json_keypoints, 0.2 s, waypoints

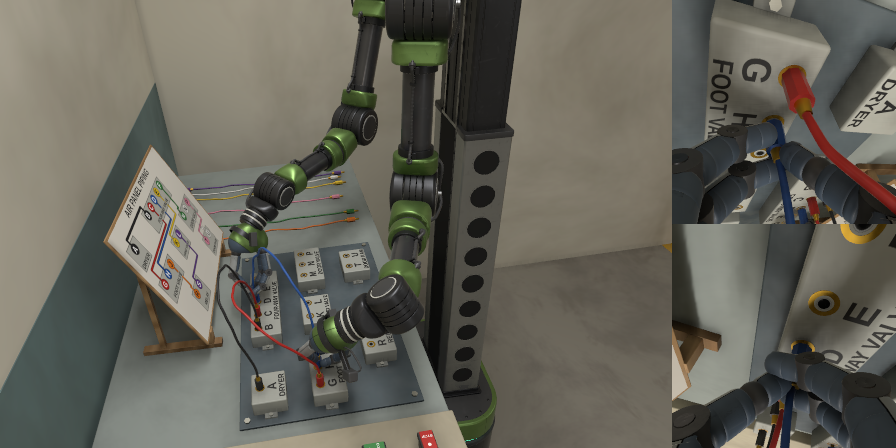R 460 258 74, 4 52 -85, -92 -31 -24, 0, tips 0 -3 142, 12 -3 142, -12 3 144. L 328 487 77, 31 -41 -86, 94 26 21, 0, tips 0 6 143, 12 -13 147, -12 -6 145. Base. Camera 330 1182 822, -7 -84 -54, -99 11 -6
{"right": {"points": [454.6, 195.3, 176.6, 469.1, 260.7, 76.6, 450.7, 254.6, 71.9], "thumb": [0.0, -3.0, 141.5], "index": [11.5, -3.0, 142.4], "middle": [-11.5, 3.3, 144.2]}, "left": {"points": [291.2, 536.0, 180.2, 337.5, 489.8, 79.1, 318.7, 484.6, 74.8], "thumb": [0.0, 5.6, 143.3], "index": [11.5, -13.1, 146.7], "middle": [-11.5, -6.0, 144.7]}, "base": [0.0, 0.0, 0.000]}

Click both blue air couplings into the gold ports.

{"right": {"points": [454.3, 193.1, 164.6, 468.3, 255.8, 62.8, 449.9, 249.5, 58.3], "thumb": [0.0, 21.1, 126.0], "index": [11.5, -19.0, 132.9], "middle": [-11.5, -18.3, 132.2]}, "left": {"points": [293.9, 533.6, 165.2, 341.2, 489.4, 63.7, 322.2, 484.1, 59.2], "thumb": [0.0, -22.5, 124.7], "index": [11.5, 14.5, 133.5], "middle": [-11.5, 16.7, 132.9]}}
